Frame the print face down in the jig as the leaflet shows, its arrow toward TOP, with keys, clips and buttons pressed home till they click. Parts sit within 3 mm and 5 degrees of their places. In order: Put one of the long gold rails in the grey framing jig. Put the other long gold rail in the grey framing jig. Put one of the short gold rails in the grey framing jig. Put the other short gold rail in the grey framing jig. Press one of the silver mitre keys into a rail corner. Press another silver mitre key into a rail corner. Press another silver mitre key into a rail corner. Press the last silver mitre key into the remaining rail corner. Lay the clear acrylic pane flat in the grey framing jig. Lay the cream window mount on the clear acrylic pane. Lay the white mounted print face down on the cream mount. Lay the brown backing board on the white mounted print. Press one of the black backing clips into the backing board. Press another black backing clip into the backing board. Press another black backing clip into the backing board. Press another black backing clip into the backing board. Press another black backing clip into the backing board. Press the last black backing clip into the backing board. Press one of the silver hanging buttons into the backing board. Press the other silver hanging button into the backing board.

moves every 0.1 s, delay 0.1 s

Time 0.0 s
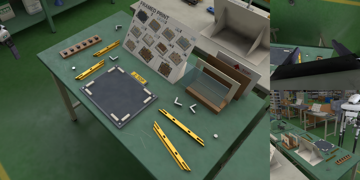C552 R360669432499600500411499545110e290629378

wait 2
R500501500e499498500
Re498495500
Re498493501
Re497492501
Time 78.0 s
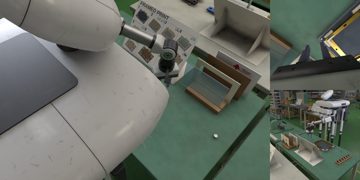C552 R536703414500600500402500480035e454615426

R555469490500485500500
R556470490500485500500
R557470489500484500500e555499504
R557471489500484500500e555504502
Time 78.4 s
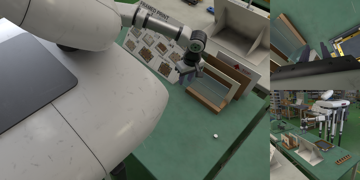C552 R559689410499600500409500458035e476614430

R556475490500484500500e554499497
R553480490500485499500
R541494492500488499500
R526506495500493500500
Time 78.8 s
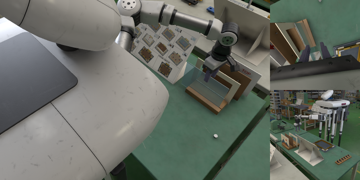C552 R586676405499600500424500436035e499613429

R512508498500497500500
R504503500
hold
hold
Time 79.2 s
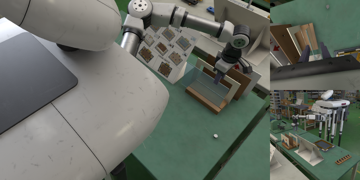C552 R593678404499600500428499430035e507614428

hold
R498508511
R496515521
R496521523
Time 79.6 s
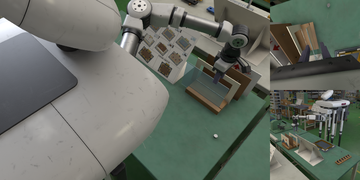C552 R593680407500600500428500431035e506615428

R497523518
R499522510
R500519503
R500511500
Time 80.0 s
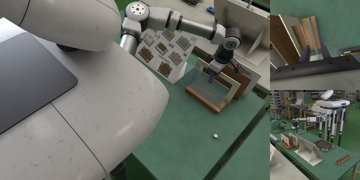C552 R592689413500600500428499431035e504620430

hold
hold
R500500500501500500465
hold
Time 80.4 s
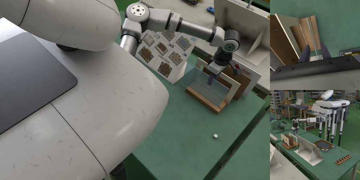C552 R592691413500600500428500431035e504621431

hold
hold
hold
hold
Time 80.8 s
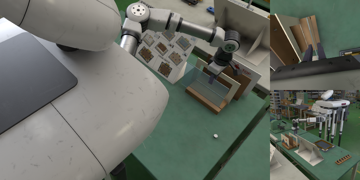C552 R592691413500600501428500431010e504621431

hold
R499500499499500500500
hold
hold
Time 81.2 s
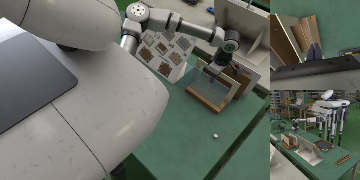C552 R592691413500600501428501431002e504621431

hold
R500494499
R500487500
R500482500
R497481500
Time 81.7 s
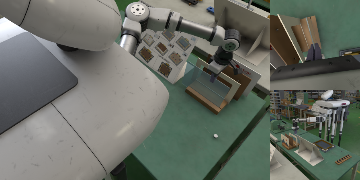C552 R592689413500600501428501431002e504620430

R487479500498501502500
R473479501496501505500
R455485504494502507500
R441492506492503509500
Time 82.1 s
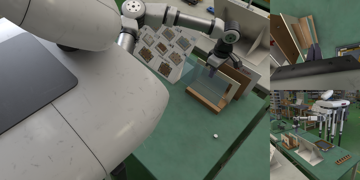C552 R588681413498600498427498431002e499616430

R433498506491503511500
R432501506490503512500
R432503507490504512500
R432503508491504511500
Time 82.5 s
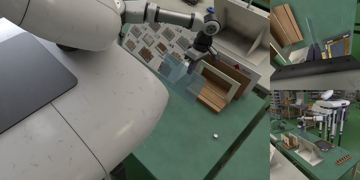C552 R560679415483597485426477436002e480617432

R432504507491504511500
R432505507492504512500
R432507506492504512500
R432508506492504512500e465491485
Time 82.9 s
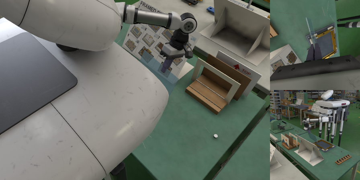C552 R531681418467591474428458445002e461619429

R433510504492503512500e468483482
R437513503493503511500e471491484
R451518502494503509500e478504491
R468521501496502506500e487508496
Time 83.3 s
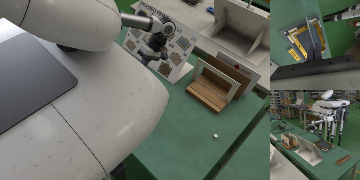C552 R503685419452581466434441454002e446615422

R485515500
hold
hold
R500500500500500501500
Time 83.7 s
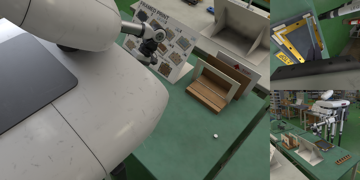C552 R495691419447577464436436457002e442618421

hold
hold
R499506500
R497512500501500501500
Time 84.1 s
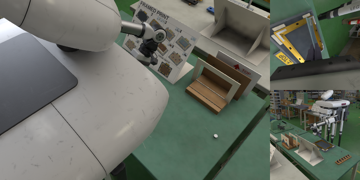C552 R495691419447577464437436457002e443618421

R496514500501499501500
R496512500500497501500
R493507500500494500500
R490503501500491500500
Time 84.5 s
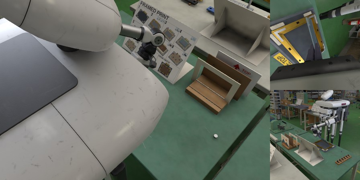C552 R493696419447576464438436455002e442621422

R489500501500490500500
R490500501500491501500
R492502500500494501500
R496503498
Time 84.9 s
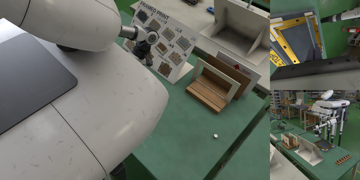C552 R489697420452577457444436447002e437621419

R498502498
hold
hold
hold
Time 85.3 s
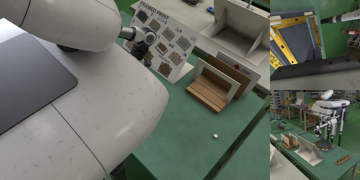C552 R488698419453577456445436446002e436621418

R500500500500500500530
hold
hold
hold
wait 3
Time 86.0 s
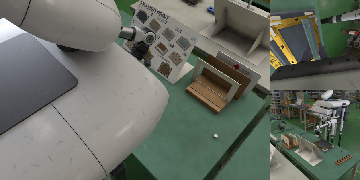C552 R488698419453577456445436446032e436621418

hold
R504506504501500498500
R511516511504500495500
R516526516506500493500
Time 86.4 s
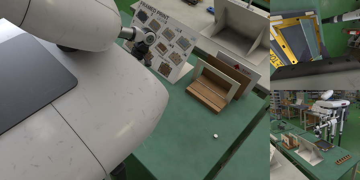C552 R489700420454578457444437446033e436622418

R518532516507500492500
R515533514508500492500
R511530510507500493500
R507524507506500494500
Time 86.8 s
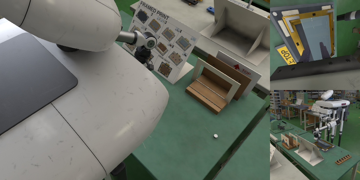C552 R495711426462585464439448440033e437629421

R505520505505500495500
R504513504504500496500
R504506503
R504501503
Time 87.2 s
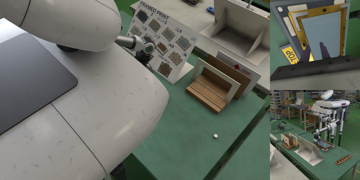C552 R498720429469590471435457437033e436634421

R503500503
R502500503
hold
hold
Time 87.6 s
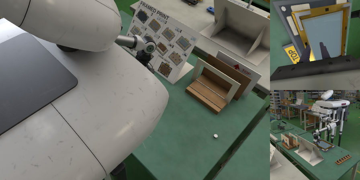C552 R499720430469591471435458437032e437634422

hold
R505485499500500499504
R512471497501500499500
R528465494503500498500
R545467491503500496500
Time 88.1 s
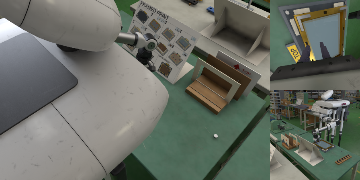C552 R500716430470591471435458437034e438631422

R555470490504500495500
R557473489504500495500
R558475488504500495500
R559476489504499495500
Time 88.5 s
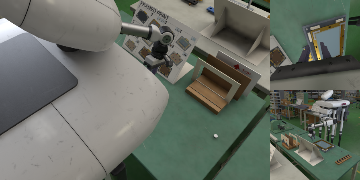C552 R522701426475594477432467434036e450626427

R560478489505500495500
R560478488505500495500
R560478488505500494500
R559478489505500494500
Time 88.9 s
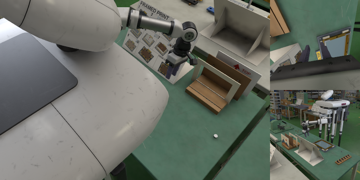C552 R548692421482597484430476432036e469622432

R559479488505500495500
R560480488505500495500
R561481488505500494500
R561482489505500494500
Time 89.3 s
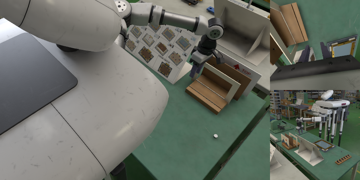C552 R573682416489599491429486431036e490618432

R560484489505500494500
R558489489505500495500
R545500491504500496500
R529509495502500497500
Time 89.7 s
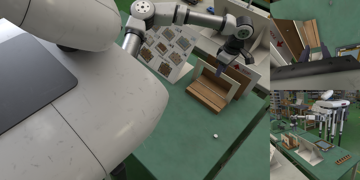C552 R599676411497600498428496430036e512616427

R513509499501500498500
R504504500
hold
R500500500
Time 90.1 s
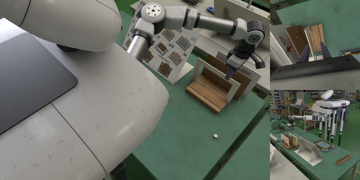C552 R607678410499600500428500430036e518617425

R500500501
hold
hold
hold
R499507511
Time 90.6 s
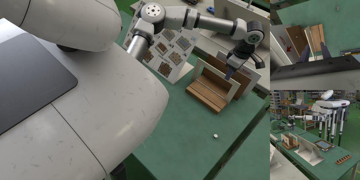C552 R607678410500600500428500430036e518618425

R498514522
R498520524
R499522518
R499521509
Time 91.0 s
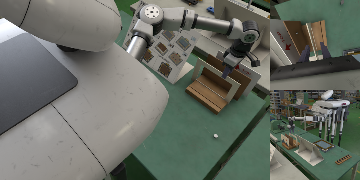C552 R606683417500600500428500430036e517621426

R500518503
R500511501
R500504500
hold
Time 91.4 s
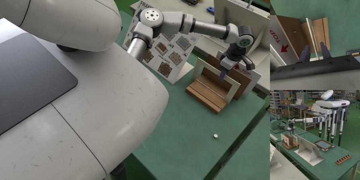C552 R606690419500600500428500430036e517624427

R500500499500500500464
hold
R500500500
hold
hold
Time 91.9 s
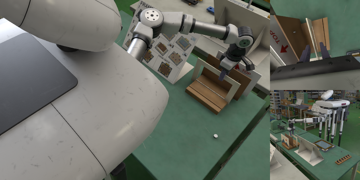C552 R606691419500600500428500430033e517624427

hold
hold
hold
hold
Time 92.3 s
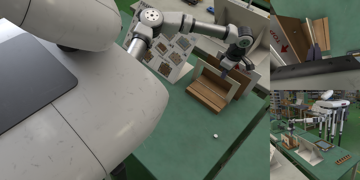C552 R606690420500600501428501430002e517624427

hold
R499493499
R499486499
R499482500
R497482499499500501500
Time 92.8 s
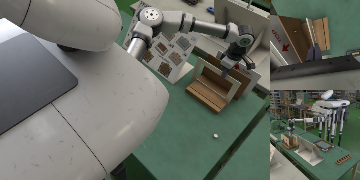C552 R606689419500600501428501430002e516623427

R487483497497500503500
R473484495494500506500
R454489493492500509500
R440495491490500511500
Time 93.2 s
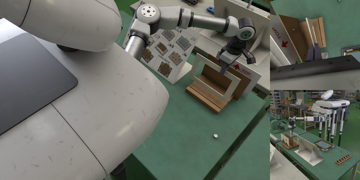C552 R600681418496600496428495431002e513620428

R433500492489501512500
R431503495489502512500
R431504498489503511500
R432503501490503511500
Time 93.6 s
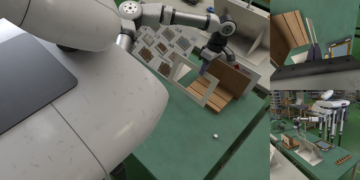C552 R574680415481597482430474434002e495620432

R433503503492504510500
R433504505493504509500
R433504506493504508500e452498494
R433504506493504508500e455483488
